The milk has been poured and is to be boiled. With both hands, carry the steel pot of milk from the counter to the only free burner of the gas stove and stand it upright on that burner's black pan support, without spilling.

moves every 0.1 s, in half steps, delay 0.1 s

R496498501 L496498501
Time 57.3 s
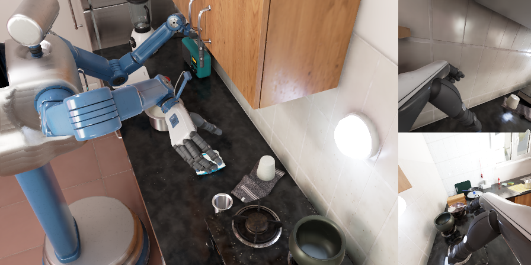C544 R508742483577563488494489401136t521485675i530648677m506649678r482650673l460647646e431657430 L514776663533567433406522476136t521515675i530352677m506351678r482350673l460353646e379811687

hold
R498498499502500500500
R497500497504502499500
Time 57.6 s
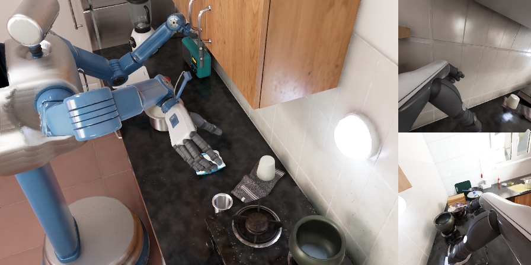C544 R508742483577563489494489401136t521485675i530648677m506649678r482650673l460647646e431657430 L514776663533567433406522475136t521515675i530352677m506351678r482350673l460353646e379811687

R497504495508504498500
R498508492511504495500e502510493
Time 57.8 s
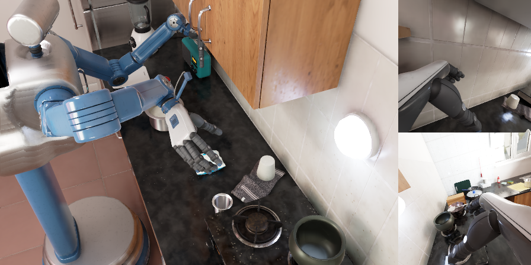C544 R508743483577563489493491401136t521485675i530648677m506649678r482650673l460647646e431658429 L514776663533567433406522476136t521515675i530352677m506351678r482350673l460353646e379811687

R500512490513506495500e502512489
R497512488516506496500e497516486
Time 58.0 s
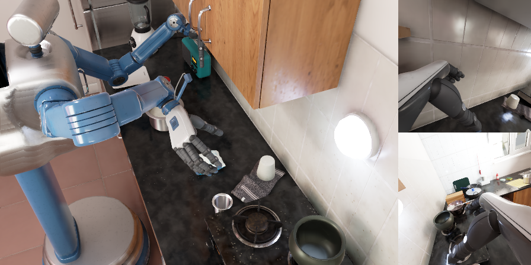C544 R509744482578562491491496400136t521485675i530648677m506649678r482650673l460647646e430659427 L514776663533567433406522476136t521515675i530352677m506351678r482350673l460353646e379811687

R497516488519508495500e495522481
R497518488521510495500e499526478
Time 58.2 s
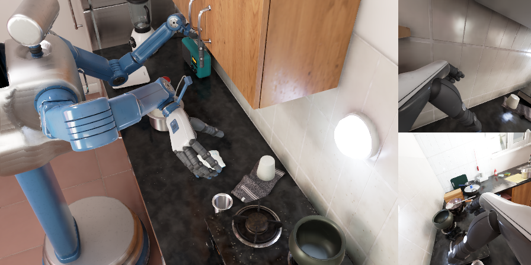C544 R509746481579561493489502401136t521485675i530648677m506649678r482650673l460647646e429661425 L514776663533567433406522476136t521515675i530352677m506351678r482350673l460353646e379811687

R499522488523510494500e498530474
R499526488527512493500e494534468
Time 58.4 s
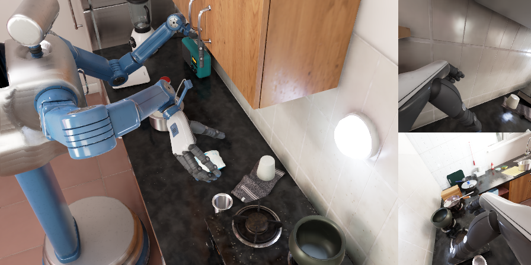C544 R509748479580560495485511402136t521484675i530648677m506649678r482650673l460647646e428664422 L514775663533567433406522476136t521515675i530352677m506351678r482350673l460353646e379811687

R497532486530514495500e492538469
R497534488532514494500e492542469
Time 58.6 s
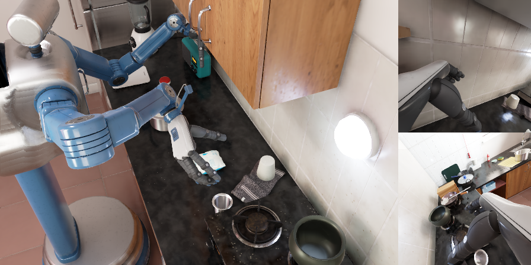C544 R509751478581558497481522404136t521484675i530648677m506649678r482650673l460647646e427668418 L514776663533567433406522476136t521515675i530352677m506351678r482350673l460353646e379811687

R498536492535516493500e492546467
R497540497537518493500e497552470
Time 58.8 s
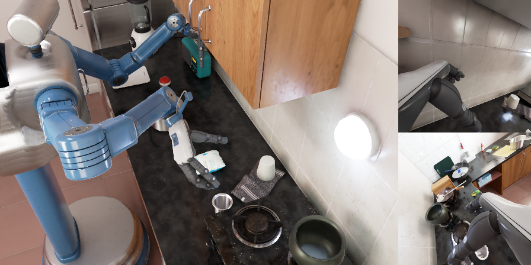C544 R510755477583557500476534409136t521484675i530648677m506649678r482650673l460647646e426673414 L514776663533567433406522476136t521515675i530352677m506351678r482350673l460353646e379811687

R496542499538518495500e494556468
R497546503540518494500e492558469
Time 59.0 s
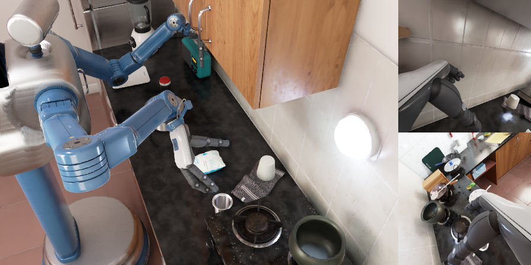C544 R510760477584554502471548417136t521484675i530648677m506649678r482650673l460647646e425679410 L514776663533567433406522476136t521515675i530352677m506351678r482350673l460353646e379811687

R496548509542518494500e495566470
R496550515542520496500e500572473
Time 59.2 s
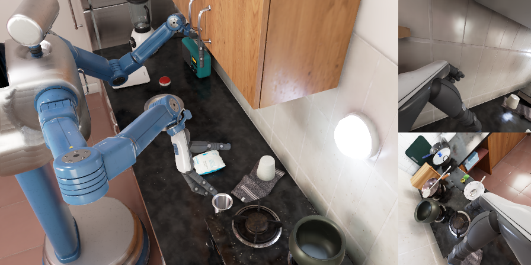C544 R510765477586552504467560427136t521484675i530648677m506649678r482650673l460647646e423686406 L514776663533567433406522476136t521515675i530352677m506351678r482350673l460353646e379811687

R495550522545520497500e498574476
R493552529547522499500e499580480
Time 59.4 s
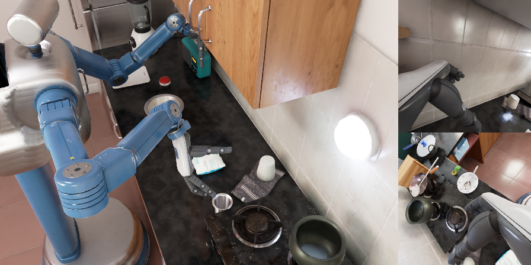C544 R510771479587550505463572441136t521484675i530648677m506649678r482650673l460647646e423694403 L514776663533567433406522476136t521515675i530352677m506351678r482350673l460353646e379811687

R493552537548522501500e502582481
R492552543548520501500e501584485
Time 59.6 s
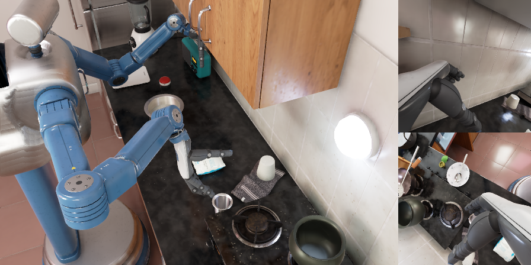C544 R510777483588548506459581458136t521484675i530648677m506649678r482650673l460647646e422702400 L514776663533567433406522476136t521515675i530352677m506351678r482350673l460353646e379811687

R494550551548520503500e503586489
R492548560548520505500e509596496
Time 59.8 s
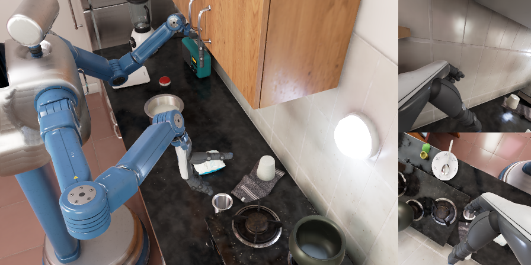C544 R509783488588547507456587477136t521484675i530648677m506649678r482650673l460647646e422711398 L514776663533567433406522476136t521515675i530352677m506351678r482350673l460353646e379811687

R491546566547520505500
R489544573547518507500
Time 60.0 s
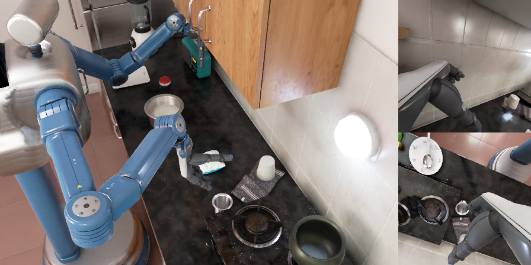C544 R509788495588547508453588497136t521484675i530648677m506649678r482650673l460647646e423720398 L514776663533567433406522476136t521515675i530352677m506351678r482350673l460353646e379811687

R486538579547518509500e512590507
R486532586548516511500e516588517
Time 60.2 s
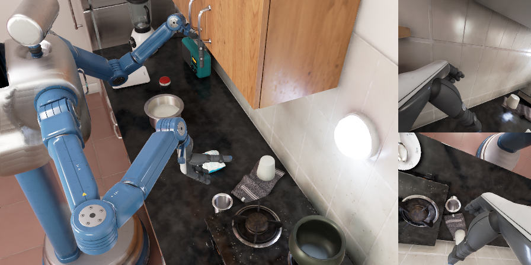C544 R508793503587548509451586516136t521484675i530648677m506649678r482650673l460647646e424730398 L514776663533567433406522476136t521515675i530352677m506351678r482350673l460353646e379811687

R483528593546514511500e520588522
R482522595545514514500e523582525
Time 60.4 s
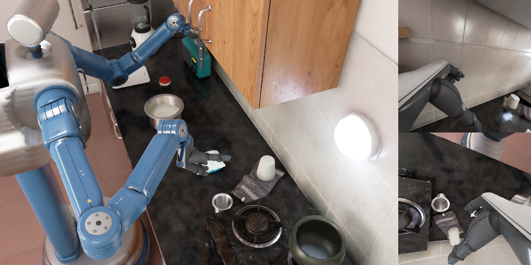C544 R507796512586550512449579534136t521484675i530648677m506649678r482650673l460647646e426739399 L514776663533567433406522476136t521515675i530352677m506351678r482350673l460353646e379811687

R481516597543512516500e523578527
R481510597543510516500e522572532
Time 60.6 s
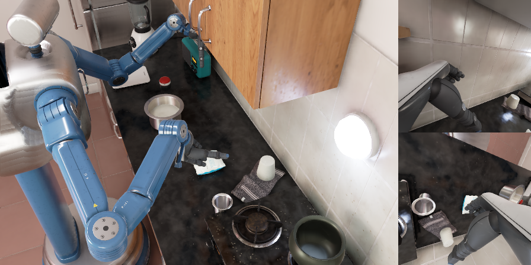C544 R505799523584553515447569549136t521484675i530648677m506649678r482650673l460647646e428748402 L514776663533567433406522476136t521515675i530352677m506351678r482350673l460353646e379811687

R479506598541510517500e523568534
R475502599539508517500e526566537
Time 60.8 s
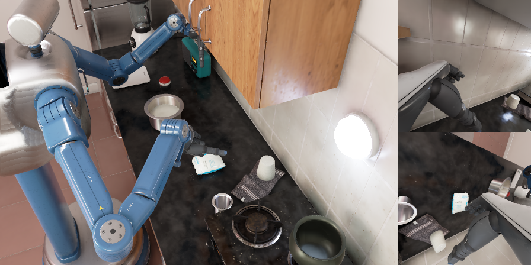C544 R503800533581556519446557562136t521484675i530648677m506649678r482650673l460647646e430756405 L514776663533567433406522476136t521515675i530352677m506351678r482350673l460353646e379811687

R472496597537506516500e526560539
R471492593535504516500e524556539
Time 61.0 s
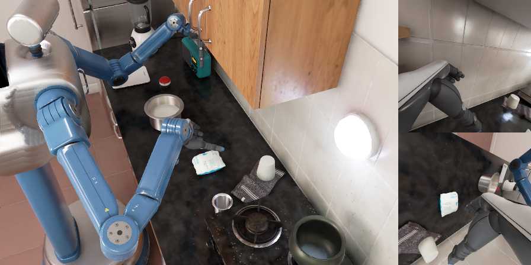C544 R501801544578558524445544571136t521484675i530648677m506649678r482650673l460647646e433763409 L514776663533567433406522476136t521515675i530352677m506351678r482350673l460353646e379811687

R470486590533502517500e525548543
R471484585531502517500e525544543
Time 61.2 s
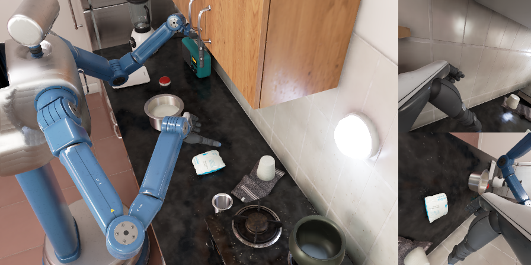C544 R498800554574560529444532577136t521484675i530648677m506649678r482650673l460647646e436769414 L514776663533567433406522476136t521515675i530352677m506351678r482350673l460353646e379811687

R470484579527500516500e522542540
R470482573525500517500e522540540
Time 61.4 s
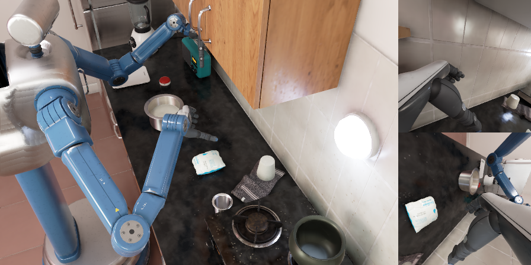C544 R495799564571562534444520581136t521484675i530648677m506649678r482650673l460647646e438774418 L514776663533567433406522476136t521515675i530352677m506351678r482350673l460353646e379811687

R471482567524500515500e519534536
R473482560522498513500e519526535
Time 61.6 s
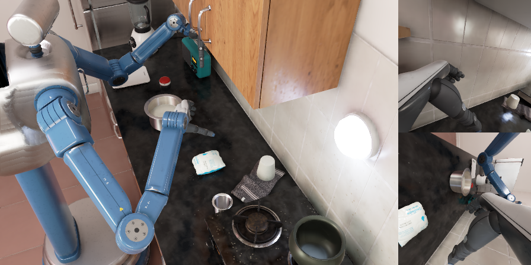C544 R491797572567563539444509582136t521484675i530648677m506649678r482650673l460647646e441778422 L514776663533567433406522476136t521515675i530352677m506351678r482350673l460353646e379811687

R474482554517498512500e516524533
R476482547515498511500e516522531
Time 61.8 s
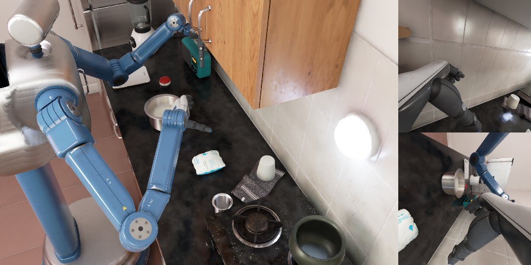C544 R489795578564564544443500582136t521484675i530648677m506649678r482650673l460647646e443781426 L514776663533567433406522476136t521515675i530352677m506351678r482350673l460353646e379811687

R479484540513498509500e514518525
R481486533512498507500e509516520
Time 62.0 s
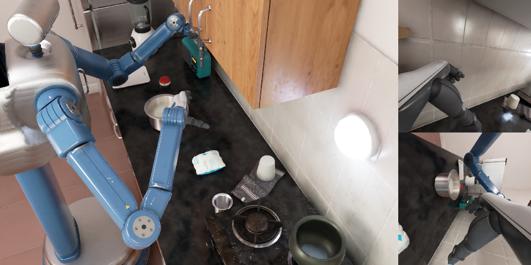C544 R486794583561564547443494582136t521484675i530648677m506649678r482650673l460647646e444783429 L514776663533567433406522476136t521515675i530352677m506351678r482350673l460353646e379811687

R485488524510498506500e506512517
R488492517507498504500e505510513
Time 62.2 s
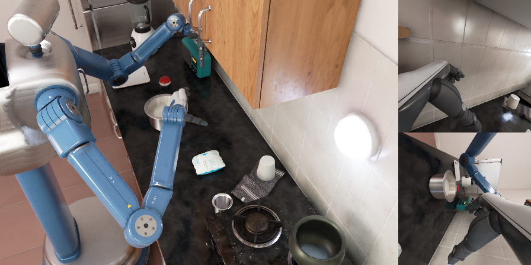C544 R485792587559564550443489582136t521484675i530648677m506649678r482650673l460647646e446785431 L514776663533567433406522476136t521515675i530352677m506351678r482350673l460353646e379811687

R492492510e507506511
Re504502507
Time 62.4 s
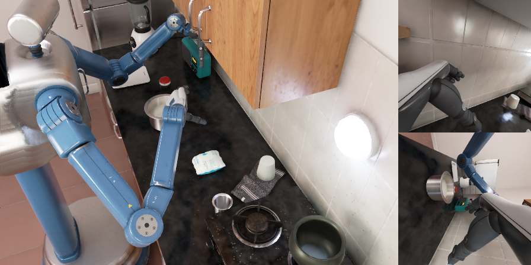C544 R484792588557564551443486581136t521484675i530648677m506649678r482650673l460647646e446785432 L514776663533567433406522476136t521515675i530352677m506351678r482350673l460353646e379811687

R496498501
hold
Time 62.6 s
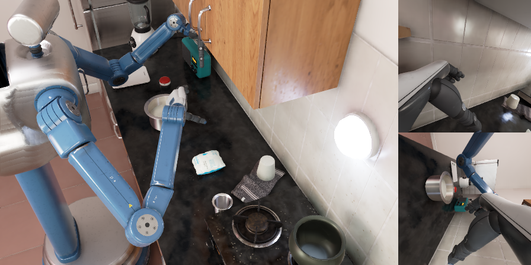C544 R484791589557564551443486581136t521484675i530648677m506649678r482650673l460647646e446786433 L514776663533567433406522476136t521515675i530352677m506351678r482350673l460353646e379811687

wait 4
R496496499
hold
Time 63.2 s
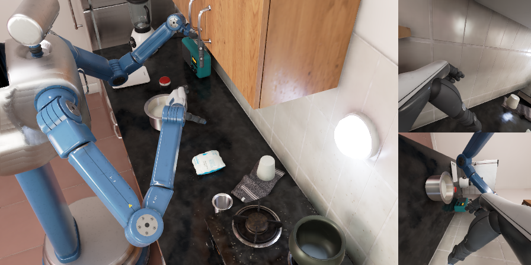C544 R483792589557564552443486581136t521484675i530648677m506649678r482650673l460647646e446786433 L514776663533567433406522476136t521515675i530352677m506351678r482350673l460353646e379811687

hold
hold
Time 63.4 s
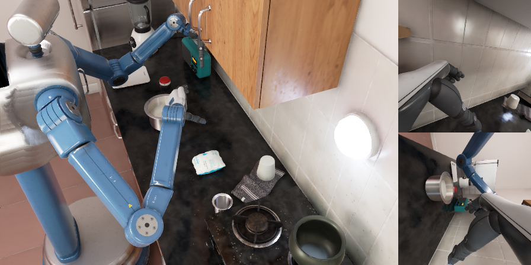C544 R483791589557564552443486581136t521484675i530648677m506649678r482650673l460647646e446786432 L514776663533567433406522476136t521515675i530352677m506351678r482350673l460353646e379811687

R496500501502500500500t500502501i500498501m500498500r500498500l500498501 L494498501503500497500t500498501i500502501m500502500r500502500l500502501
R494502501504500499500t500505501i500495501m500494500r500494500l500496502 L488500501507500494500t500495501i500505501m500506500r500506500l500504502
R493506504506500499500t500508501i500492501m500491500r500491500l500494503 L478504503512500491500t500492501i500509501m500509500r500509500l500506503
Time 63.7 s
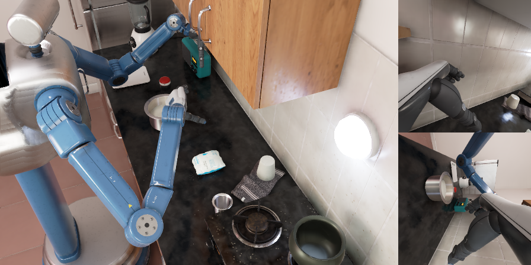C544 R483792589557563552443486581136t521485675i530648677m506649678r482649673l460646646e446786432 L514776663533567434406523476136t521515675i530352677m506351678r482351673l460354646e378811687

R489508505508498498500t500510501i500492500m500490500r500490500l500494503 L470506503518500487500t500490501i500508500m500510500r500510500l500506503
R487512507509498496500t500511500i500497498m500489500r500490500 L464510505523500486500t500490500i500506499m500511500r500510500
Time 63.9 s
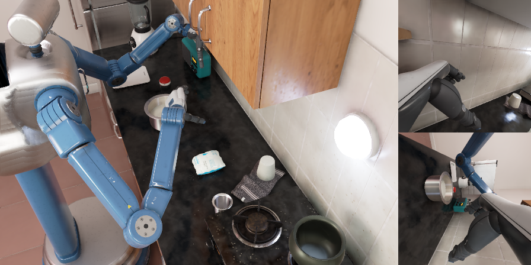C544 R483792589558562553443484580130t522490676i530639680m506643678r482644673l460643648e445787432 L512776664535569437406527477131t522510676i530359679m506357678r482356673l460357648e376812688

R485512508511498495500t500511500i500498498m500489500r500490500l500497502 L460512506525502484500t500489500i500506499m500511500r500510500l500503502
R484514510512498497500t500510500i500497499m500489500r500489500l500496502 L458514504525504484500t500490500i500508500m500511500r500511500l500504502
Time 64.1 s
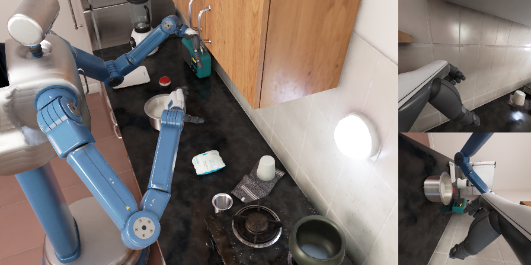C544 R482793590558559556442482579117t522497677i530635679m506637678r482637673l460639650e443788431 L509778665539572443408534479118t522503677i530364679m506364678r482363673l460361650e371814689

R485514508511498495500t500510500i500493500m500490500r500489500l500495502 L456514507527502483500t500489500i500510500m500510500r500511500l501505502
R486514510509498496500t500511500i500490500m500490500r500489500l501494503 L454516505527502485500t500489500i500510500m500510500r500511500l501506503
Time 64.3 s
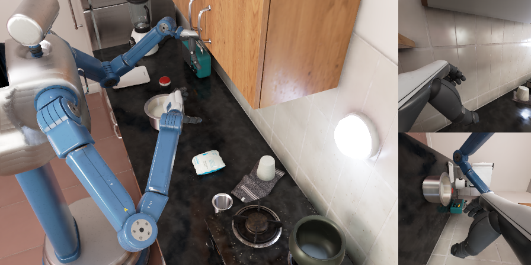C544 R480795591558556559441480578107t522504677i530634678m506629678r482630673l460638651e440790430 L505779665543575450410541484105t522496677i530369678m506371678r482370673l460362651e365816690

R484514510510500498500t500511500i500489500m500489500r500490500l501494502 L451518504526504488500t500489500i500510500m500511500r500511500l500506503
R482514511510500498500t500510500i500490500m500489500r500490500l500493503 L451518504526506488500t500490500i500510500m500511500r500511500l500508503
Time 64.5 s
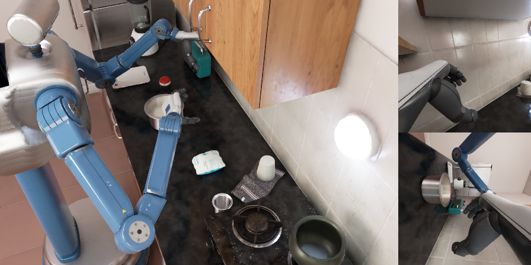C544 R479796592559553561440478577094t522510677i530628678m506623678r482623673l461634652e438791429 L500781667548577458413548489092t522489677i530376678m506377678r482377673l461366652e358818691

R480516511509498496500t500509500i500490500m500489500r500489500l500491502 L451518504526506488500t500491500i500511500m500511500r500510500l500508502
R480514511509498496500t500509500i500490500m500489500r500489500l500490501 L447522503528506487500t500491500i500511500m500511500r500510500l500509501
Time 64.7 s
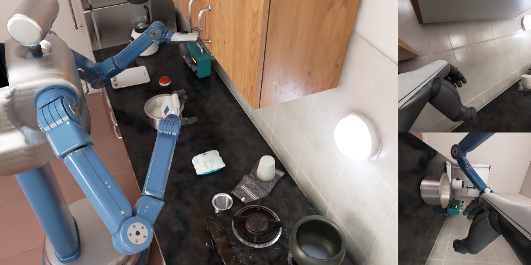C544 R478798593559551563440475576080t522517677i530621678m506615678r482616673l461630654e436793429 L495783667551578465415553495078t522483677i530382678m506385678r482384673l461371654e351819692

R481514513510500498500t500509500i500489500m500489500r500489500l500489500e488514503 L445524503528506487500t500491500i500511500m500511500r500511500l500509500
R479516513510500498500t500509500i500489500m500495500r500495500l500490500e489516507 L443524504526506489500t500491500i500511500m500505500r500505500l500510500
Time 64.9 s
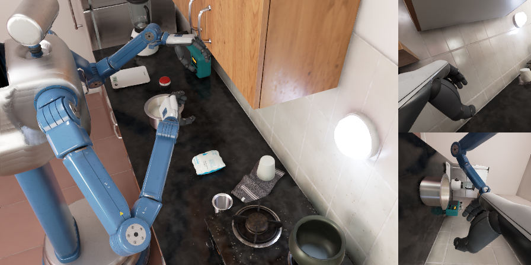C544 R476799595559547565439473575068t522523677i529614678m506608678r482609673l461622655e434795429 L490786668555579472418558503066t522477677i530389678m506392678r482391673l461377655e344819694

R477516516508498498500t500508500i500489500m500495500r500495500l500490500e488520509 L441524504526508489500t500492500i500506500m500505500r500505500l500510500
R477516516506498499500t500501500i500498500m500498500r500497500l500490500e484524512 L439526503527510491500t500498500i500504500m500503500r500503500l500510500e421490515
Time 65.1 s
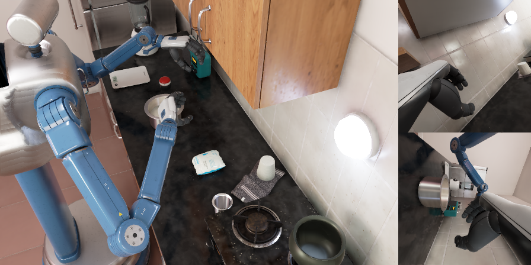C544 R474801596560545567439471574056t522528677i529607678m506603678r482603673l461615655e432797429 L484788669558579480421561510053t522472677i530397678m506398678r482397673l461384655e335820695

R477516516506500499500t500509498i500494499m500494499r500497500l500491500e483528514 L435528502527510491500t500497500l500510500e417484516
R473516517506502501500t500501500i500497500m500499500l500501500e480534517 L430530501527512491500t500497499i500504499e411476522
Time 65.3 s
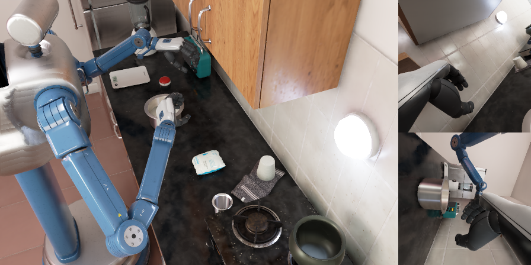C544 R471803598559543568438470573049t522532677i529602678m506601678r482601673l461608655e430799430 L478791670561578486424562519047t522468677i530399678m506400678r482399673l461391655e326819696

R471516517504502501500t500502500i500497500l500500499 L428530499527514493500t500499500i500501500l500499500
R472514519502502501500t500508499i500495499m500498500l500498500 L424532500525516494500t500499500l500501500
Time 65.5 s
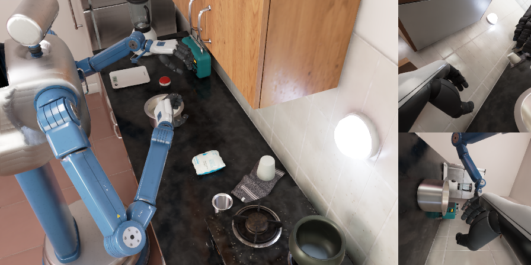C544 R469805600559541569439468572042t522536676i529599678m506598677r482600673l461605655e428803432 L471794670563577492428563529045t522467677i530401678m506400678r482400673l461396655e315817698

R470516522500502502500t500501500i500499500m500499500 L421534499523518494500
R469516524499504502500t500498500i500501500m500501500 L419534497520522497500e399418543
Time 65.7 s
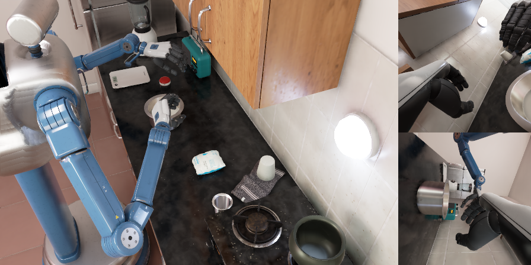C544 R466806602560541569439467572041t522536676i529598678m506599678r482600673l461605655e425807434 L463797670565576496431561539044t522467677i530401678m506401678r482400673l461395655e304812701

R469514524495506503500m500502500 L418534493518526498500e410410543
R471512524491508506500 L422532492512528499500e427436520
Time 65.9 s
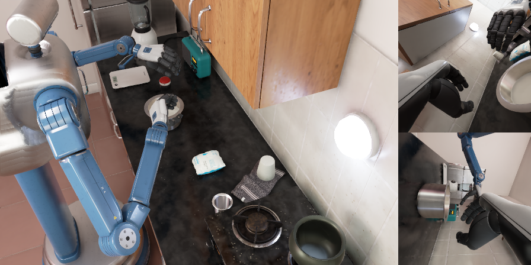C544 R463808605560542568440466573040t521537676i529598678m506598678r482600673l461603655e420813438 L454801670567574497436559549044t522466677i530401678m506401678r482400673l461397655e292803705

R475510523488508509500 L429528488507530502500e448470498
R480508521486508510500 L441520486501530504500
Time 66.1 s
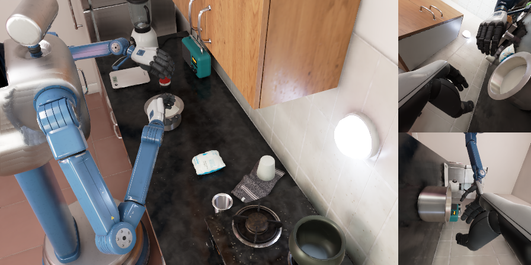C544 R460810608561545565443467575044t521534676i529599678m506599678r482600673l461603655e415819444 L446805669568574495443557559044t522466677i530401678m506401678r482400673l461397655e283796707

R484508520483510508500 L453514485495530503500
R489504515483510508500 L466508486491528504500
